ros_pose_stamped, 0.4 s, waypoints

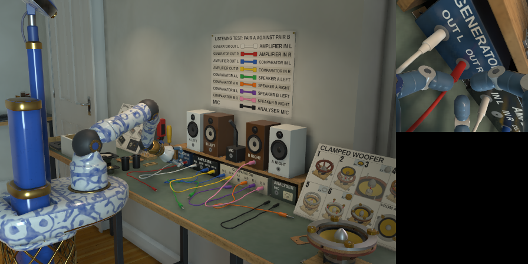R 722 275 46, 87 -3 -49, 21 -88 43, 21, tips 0 -19 132, 16 9 132, -16 9 132. Base. Camera -594 -1432 642, 63 75 -20, 77 -64 0
pose: {position: {x: 0.7216, y: 0.2755, z: 0.0460}, orientation: {x: 0.839, y: 0.206, z: 0.484, w: 0.139}}
gripper: {position: 0.0210}
thumb: {thumb_x: 0.0000, thumb_y: -0.0190, thumb_z: 0.1324}
index: {index_x: 0.0160, index_y: 0.0093, index_z: 0.1325}
middle: {middle_x: -0.0156, middle_y: 0.0091, middle_z: 0.1321}
base: {forward: 0.0000, left: 0.0000, turn_left: 0.000}

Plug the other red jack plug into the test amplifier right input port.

pose: {position: {x: 0.6784, y: 0.2558, z: 0.0687}, orientation: {x: 0.875, y: 0.088, z: 0.439, w: 0.182}}
thumb: {thumb_x: 0.0000, thumb_y: -0.0180, thumb_z: 0.1328}
index: {index_x: 0.0156, index_y: 0.0092, index_z: 0.1322}
middle: {middle_x: -0.0152, middle_y: 0.0087, middle_z: 0.1319}
base: {forward: -0.0001, left: 0.0000, turn_left: 0.000}
